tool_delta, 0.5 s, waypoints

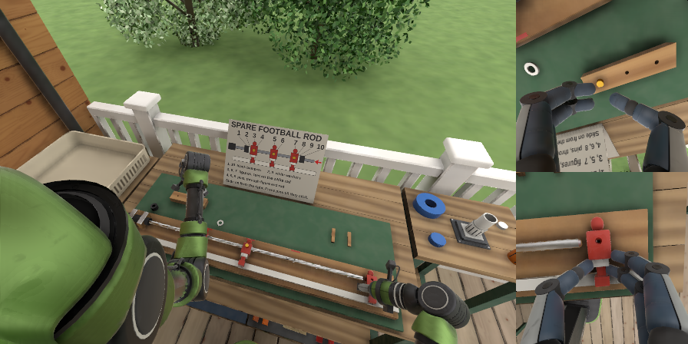R 359 778 220, 11 95 31, 97 -3 -26, 19, tips 0 -20 145, 12 20 146, -12 11 147. L -253 757 581, 0 100 0, -75 0 66, 18, tips 0 18 130, 12 -17 131, -12 -17 131. Base. Head 29 47. Camera 837, 0 73 68, 100 0 0

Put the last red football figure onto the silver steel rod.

R501487499500501501485t500507498i500493498m500492497 L500500500500500500501t500500500i500500500m500500500 B500500500
